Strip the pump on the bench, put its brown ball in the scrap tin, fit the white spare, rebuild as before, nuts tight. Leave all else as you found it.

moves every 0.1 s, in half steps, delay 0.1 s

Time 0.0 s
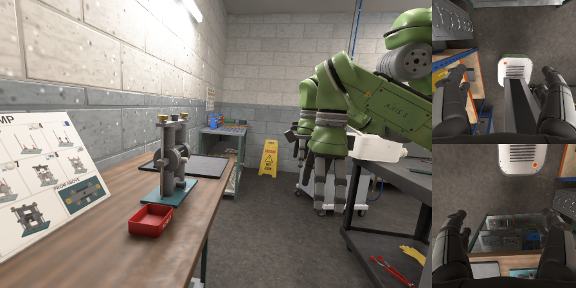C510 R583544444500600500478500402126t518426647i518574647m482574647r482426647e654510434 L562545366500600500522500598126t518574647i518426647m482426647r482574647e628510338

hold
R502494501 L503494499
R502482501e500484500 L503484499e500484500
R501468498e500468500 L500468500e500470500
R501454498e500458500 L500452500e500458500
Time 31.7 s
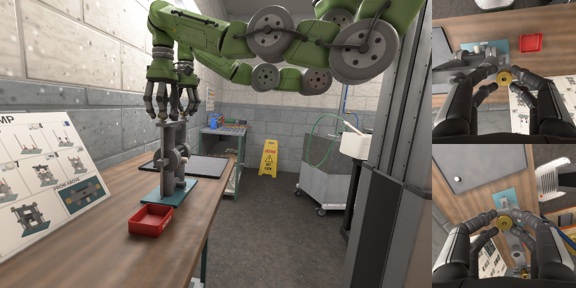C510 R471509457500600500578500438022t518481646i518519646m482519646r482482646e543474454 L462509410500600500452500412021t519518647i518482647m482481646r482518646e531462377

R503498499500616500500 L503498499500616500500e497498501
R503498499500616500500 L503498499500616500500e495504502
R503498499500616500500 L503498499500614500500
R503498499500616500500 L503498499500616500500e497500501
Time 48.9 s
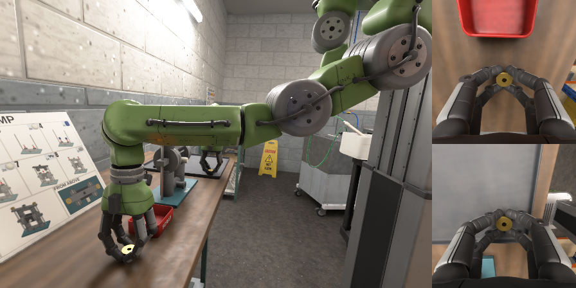C510 R498574486500600500599500483002t519492646i518510646m482510646r482491646e570499460 L462575349500600500599500483003t518510646i518491645m482492646r482508646e538499352

Li501505498m501506497r501494497
Li501505498m501506497r501494497
Li501505498m501506497r501494497
Li501505498m501506498r501495498
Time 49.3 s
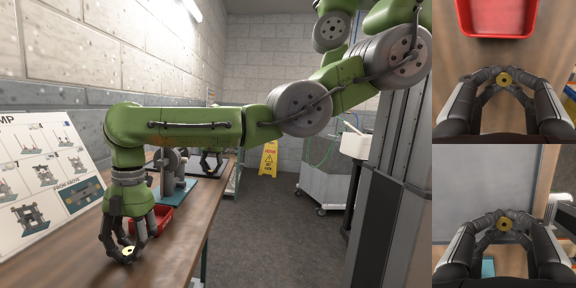C510 R498574486500600500599500483002t519492646i518510646m482510646r482491646e570499460 L462575349500600500599500483003t518510646i518491645m482492646r482508646e538499352

L500498500i501505498m501506498r501495498
Li501505498m501506498r501495498
L502498501i501505498m501506497r501495498
Ri500496499m500497499r500504499 Li501505498m501506497r501495498
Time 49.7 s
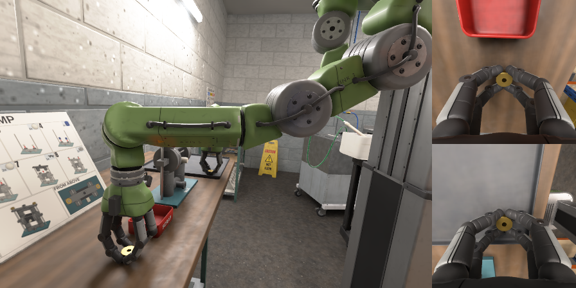C510 R498574486500600500599500483002t519492646i518510646m482510646r482491646e570499460 L461575349500600500599500483003t518510646i518490645m482492646r482508646e538499352

L502498501i501505498m501506497r501495498
Li501505498m501506498r501495498
Rt500500499i500498499m500499499r500501499 Lt500498499i501503499m501503499r501497499
Rt500491500i500507500m500507500r500492500 Lt500501500i500501500m500501500r500499500
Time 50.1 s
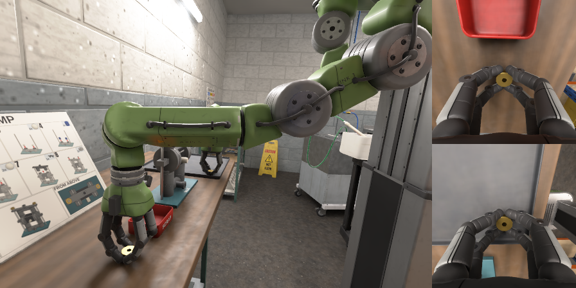C510 R498574486500600500599500483002t519492646i518510646m482510646r482492646e570499460 L461575349500600500599500483003t518510646i518490645m482492646r482508646e538499352

Rt500482500i500516500m500516500r500482500 Li500499500m500499500r500501500
Rt500480501i500519501m500519501r500480501 Lt500502500i500498500m500498500r500502500
Rt500485500 Lt500502500i500497500m500498500r500502500
R502500501t500494500i500509500r500491500 Lt500503500i500497500m500497500r500503500
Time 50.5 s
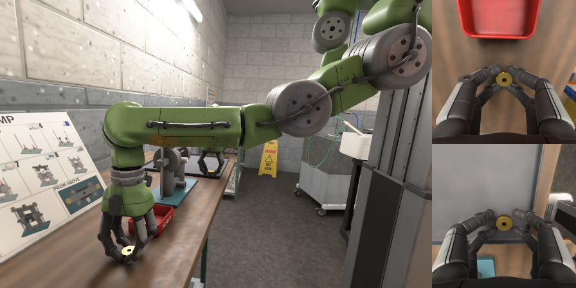C510 R498574486500600500599500483040t519471647i518527647m482527647r482474647e570499460 L461575349500600500599500483008t519512646i518488646m482490646r482510646e538499352

R502490501i500506500r500494500 L502488501t500510500i500490500m500488500r500511500
R500472500r500495500 L502472501t500515500i500483500m500483500r500519499
R496444498i500501500r500499500 L502448501500506500500t500517500i500481500m500481500r500520500
R494414495i500499500r500501500 L503426503500514500500t500517500i500482500m500482500r500519500
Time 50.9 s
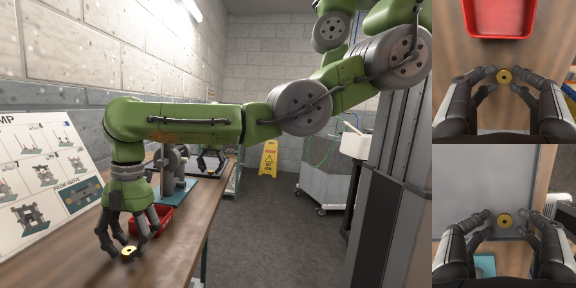C510 R498570486500600500599500483046t519469647i518532647m482530647r482468647e570498460 L461571349500600500598500483032t519525646i518476646m482477646r482523646e538499352

R484390493i500498500r500502500 L502416510500528500500t500514500i500486500m500485500r500515500
R474374489 L502418516501544498500m500490500r500509500
R467364485 L499426522501562498500
R463360484 L499434526499580497500
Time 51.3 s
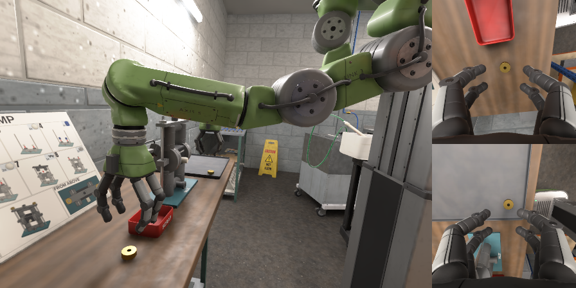C510 R493544484499600500599501483045t519469647i518530647m482530647r482470647e567488460 L461553352499600500589501454065t519541646i518460646m482460647r482540646e539493353

R464364482 L498440530498590499500
R465364480 L499444532500594500500
R465376471e471454502 L501446531501596498500e491456511
R465392456 L501444531500596500500
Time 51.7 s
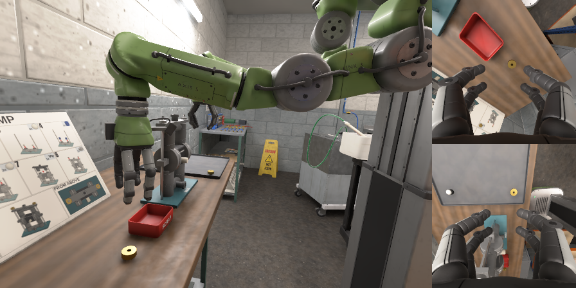C510 R486519481500600500599501483045t519469647i518530647m482530647r482470647e560478461 L461543358499600500549500413066t519541646i518459646m482460647r482540646e538488355

R460416436 L500444530500596500500
R459440416 L500446530498596499500
R460464394 L500444530500596500500
R458482378 L500444530500596500500
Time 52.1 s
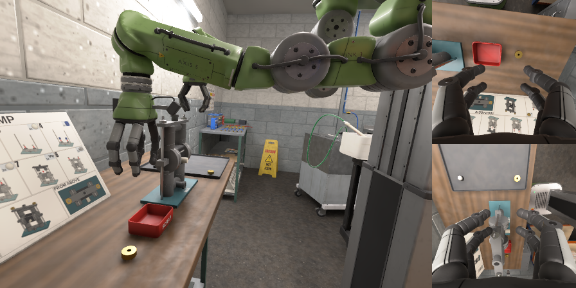C510 R478504466500600500599500483045t519469647i518530647m482530647r482470647e551467458 L460531364499600500482500402066t519541646i518459646m482459647r482540646e537480357

R460496373 L501444531501596498500
R461506375 L501444531500594500500
R469522397 L501444531500594500500
R481544430 L499444532500596500500
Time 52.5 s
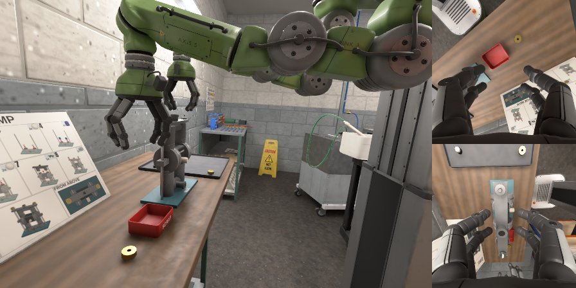C510 R469504441501600501599499483045t519469647i518530647m482530647r482470647e542466448 L460520371499600500424500435066t519541646i518459646m482459647r482540646e536471359

R491556465e490534489 L501444533498594499500e480476515
R499554488 L501448531498590499500e483486514
R503538499 L503456528500578500500e484484512
L502464521500558500500e488480508
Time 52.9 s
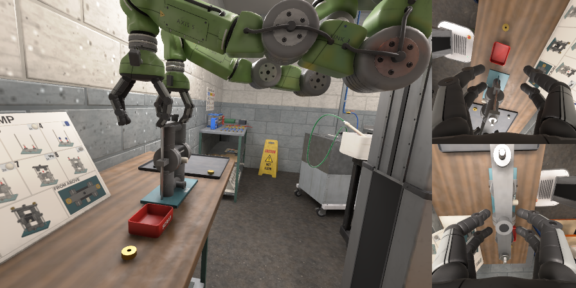C510 R466514433501600500599499483045t519469647i518530647m482530647r482470647e540472444 L459510377500600500400500496066t519541646i518459646m482459647r482540646e534465362

R504502502 L503478512500534500500e490488507
L503492503500514500500
L503500499
hold
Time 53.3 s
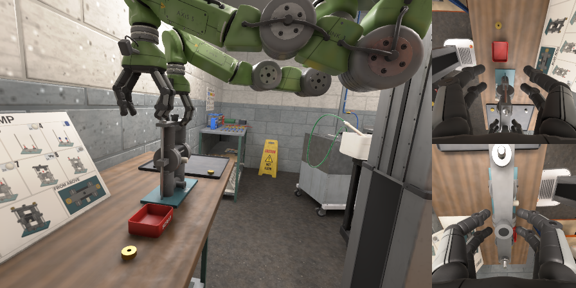C510 R467515434500600500599500483045t519469647i518530647m482530647r482470647e540474444 L460506379500600500402500517066t519541646i518459646m482459647r482540646e533462364

hold
hold
hold
hold
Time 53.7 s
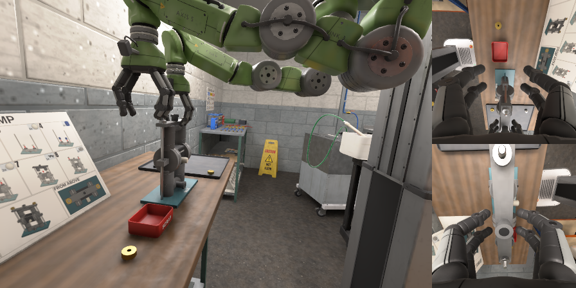C510 R466515434500600500599500483045t519469647i518530647m482530647r482470647e540474444 L459506379500600500401500517066t519541646i518459646m482459647r482540646e533462364

L504498500
R504498502
hold
hold
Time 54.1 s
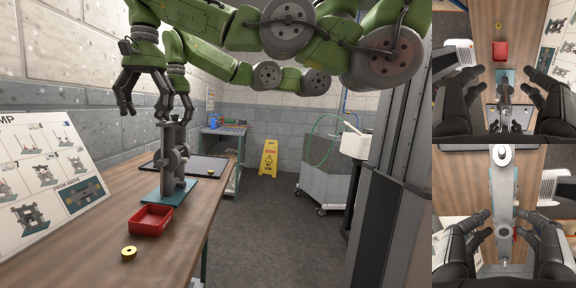C510 R467515434500600500599500483045t519469647i518530647m482530647r482470647e540474444 L460506379500600500401500517066t519541646i518459646m482459647r482540646e533462364

hold
R504498500t500505500i500494500m500494500r500506500
R504498500500502500500t500511500i500489500m500489500r500511500
Rt500505499i500493498m500493498r500507498
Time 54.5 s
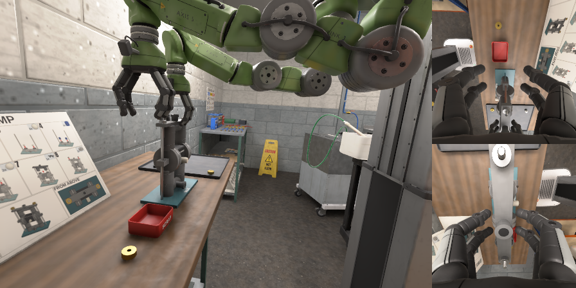C510 R467515434500600500599500483039t519472647i518527647m482527647r482473647e541474444 L459506379500600500401500517066t519541646i518459646m482459647r482540646e533462364

Rt500517494i500476491m500476491r500524491
Rt499500500i500497500m500497500r500500501
Rt500512497i500484495m500484495r500517495
R504488500t500525489i500466483m500466483r500535483
